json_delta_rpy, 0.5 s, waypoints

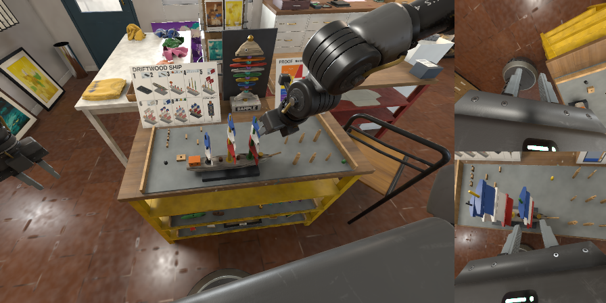R 485 -247 1082, 51 5 -86, 16 -99 3, 39. L 527 421 1001, -11 -9 -99, 67 -74 -1, 35. Base. Camera 126 -22 1457, 62 -16 -77, -26 -97 0

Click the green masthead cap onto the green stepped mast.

{"right": {"position": {"x": -42.4, "y": -170.6, "z": -84.6}, "rotation": {"roll": -1.4, "pitch": 14.0, "yaw": 25.7}}, "left": {"position": {"x": -1.2, "y": 1.7, "z": -0.1}, "rotation": {"roll": -0.1, "pitch": -0.2, "yaw": 0.0}}, "base": {"forward": -0.3, "left": 0.0, "turn_left": 0.0}}
